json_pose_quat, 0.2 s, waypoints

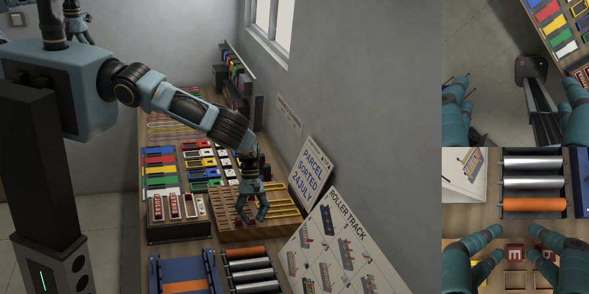R 261 -528 38, -37 -26 -89, -58 81 1, 30, tips 19 -23 131, 19 23 131, -19 22 131, -19 -23 131. L 352 212 464, 0 0 -100, 0 -100 0, 112, tips 19 66 131, 19 -66 131, -19 -66 131, -19 66 131. Base. Camera -768 -871 911, 79 36 -49, 42 -91 2
{"right": {"position": [0.261, -0.528, 0.038], "rotation": [0.224, 0.298, -0.925, 0.068], "gripper": 0.030, "thumb": [0.019, -0.023, 0.131], "index": [0.019, 0.023, 0.131], "middle": [-0.019, 0.022, 0.131], "ring": [-0.019, -0.023, 0.131]}, "left": {"position": [0.352, 0.212, 0.464], "rotation": [0.000, -1.000, -0.001, 0.001], "gripper": 0.112, "thumb": [0.019, 0.066, 0.131], "index": [0.019, -0.066, 0.131], "middle": [-0.019, -0.066, 0.131], "ring": [-0.019, 0.066, 0.131]}, "base": [0.000, 0.000, 0.000]}

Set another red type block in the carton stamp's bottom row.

{"right": {"position": [0.261, -0.528, 0.037], "rotation": [0.224, 0.297, -0.926, 0.069]}}
